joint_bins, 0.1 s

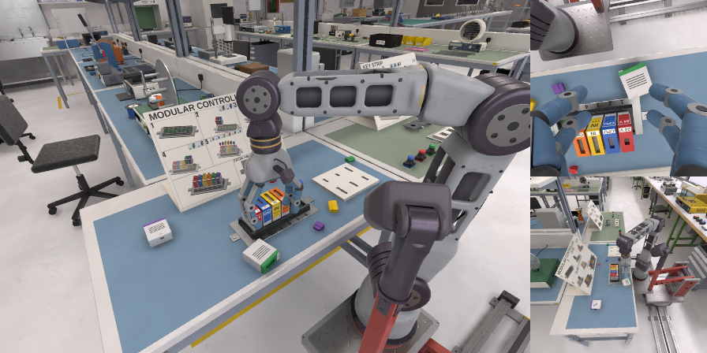R joints -46 -13 105 4 92 -37, 506 232 130, -10 0 -99, 12 99 -1, 73, tips 19 -44 146, 18 44 146, -18 44 146, -18 -44 146. Torso joints 111. Base. Camera 137 493 520, 69 -46 -55, -57 -82 -4

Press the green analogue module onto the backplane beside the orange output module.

112 124 139 114 111 130 147 128 128 128 128 128 128 128 128 128 128 128 128 128 128 128 128
